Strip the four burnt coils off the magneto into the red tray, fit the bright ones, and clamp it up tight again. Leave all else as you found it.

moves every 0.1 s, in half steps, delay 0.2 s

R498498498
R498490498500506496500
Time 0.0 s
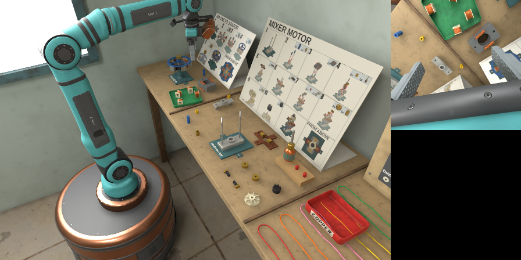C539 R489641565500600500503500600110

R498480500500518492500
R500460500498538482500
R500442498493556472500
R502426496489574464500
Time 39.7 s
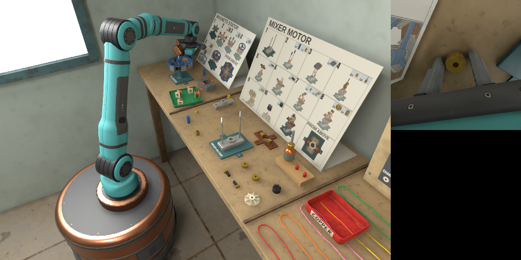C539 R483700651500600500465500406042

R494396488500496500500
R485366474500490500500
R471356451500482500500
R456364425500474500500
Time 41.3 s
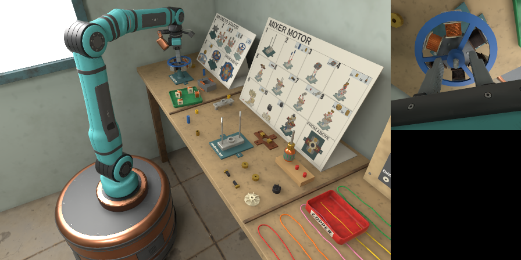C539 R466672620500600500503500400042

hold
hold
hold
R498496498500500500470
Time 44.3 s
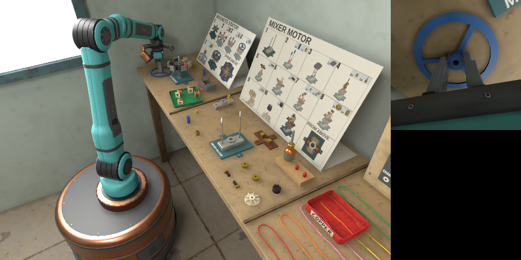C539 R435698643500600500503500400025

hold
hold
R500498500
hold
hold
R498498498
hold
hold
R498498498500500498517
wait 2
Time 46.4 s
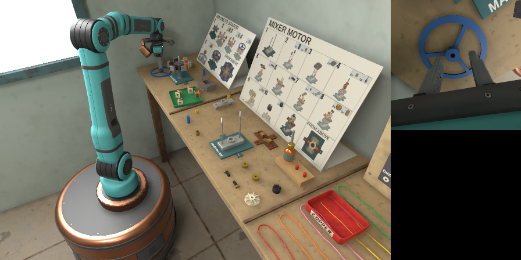C539 R437687640500600500502500400040

R554438419500514500500
R539484441500510498500
R523522461498508498500
R510548484
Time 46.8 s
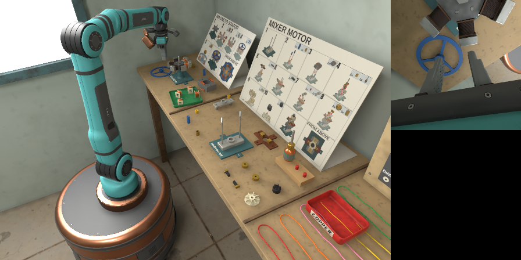C539 R447670626499600501494501400039

R502550494
R498536498500500500500
R498518498500500500461
hold
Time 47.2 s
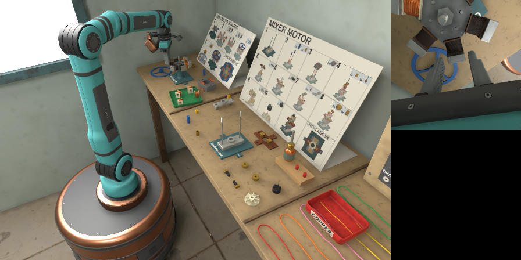C539 R450676621500600500490500400039

hold
R498498498
hold
hold
R498480498
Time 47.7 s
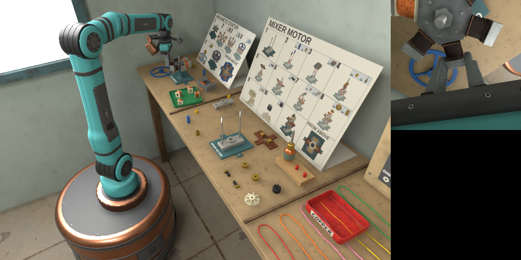C539 R450679621500600500490500400028

R498460498
R494442496
R488444492
R472480481
R453526467
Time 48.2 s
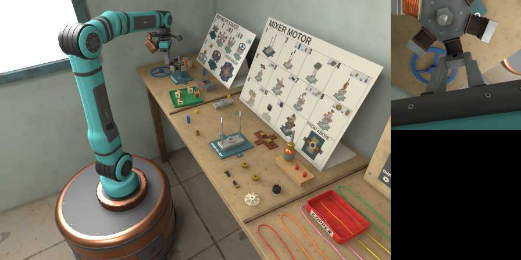C539 R450674621500600500490500400028

R439578458
R437608458
R453618467
R471608479
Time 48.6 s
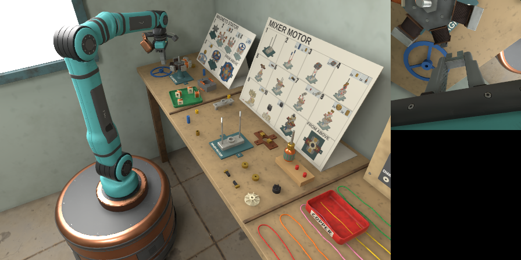C539 R444676617500600500490500400028

R488578490
R494550496
R498522498
R498506498
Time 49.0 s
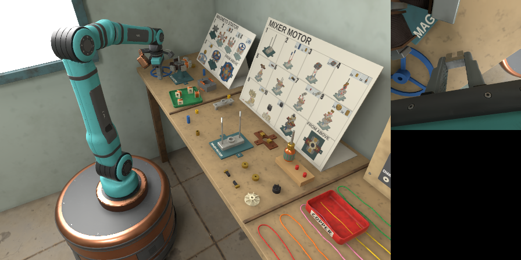C539 R438695613500600499490499400028

hold
hold
R498500498502500500512
hold
hold
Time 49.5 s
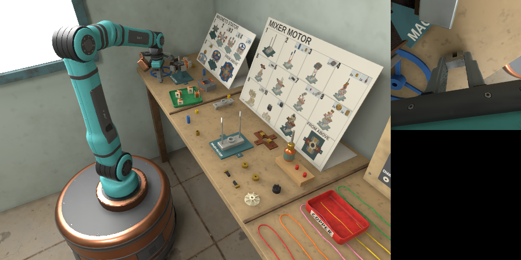C539 R438698613500600500490500400028

hold
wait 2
R500468498
R502434500
R520392509
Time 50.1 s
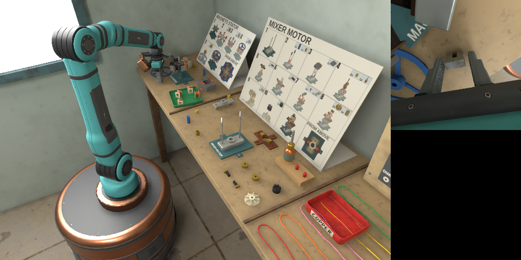C539 R438698613500600500490500400040

R543370521500500500495
R569374534
R583396538
R573448534
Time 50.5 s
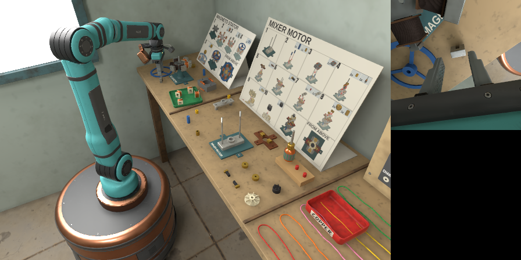C539 R441683614500600501490501400035

R553496525
R528536513
R510550504
R502540498
